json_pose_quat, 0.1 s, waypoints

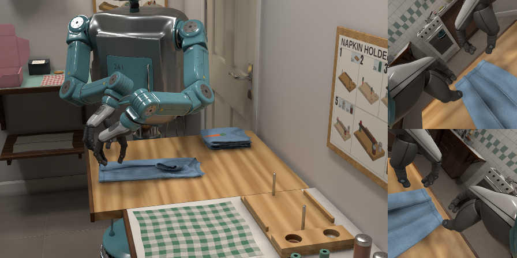R 492 65 74, 8 10 -99, 84 -55 1, 31, tips 15 24 124, 21 70 125, 4 70 125. L 576 151 71, -8 -5 -100, -41 91 -1, 31, tips 15 -24 124, 21 -70 126, 4 -69 126. Base. Camera 1860 886 684, -89 -32 -33, -34 94 -1
{"right": {"position": [0.492, 0.065, 0.074], "rotation": [0.025, -0.877, -0.475, -0.060], "gripper": 0.031, "thumb": [0.015, 0.024, 0.124], "index": [0.021, 0.070, 0.125], "middle": [0.004, 0.070, 0.125]}, "left": {"position": [0.576, 0.151, 0.071], "rotation": [0.043, 0.212, -0.976, 0.016], "gripper": 0.031, "thumb": [0.015, -0.024, 0.124], "index": [0.021, -0.070, 0.126], "middle": [0.004, -0.069, 0.126]}, "base": [0.000, 0.000, 0.000]}

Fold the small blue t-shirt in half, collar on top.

{"right": {"position": [0.495, 0.080, 0.070], "rotation": [0.027, -0.898, -0.434, -0.063], "gripper": 0.030}, "left": {"position": [0.579, 0.139, 0.068], "rotation": [0.050, 0.149, -0.988, 0.010], "gripper": 0.030, "thumb": [0.015, -0.024, 0.125]}}
